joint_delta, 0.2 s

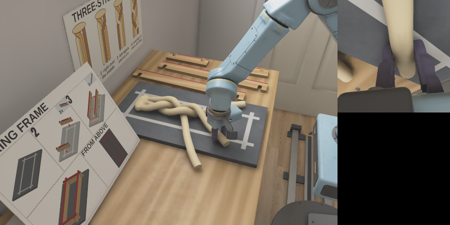R joints -25 37 -5 114 -3 35 48, 494 167 37, 0 -1 -100, -65 -76 1, 23. Torso joints 498. Base. Camera 387 884 687, 27 -74 -62, -94 -35 0

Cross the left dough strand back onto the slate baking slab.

R505504507509499485488498 B500500500
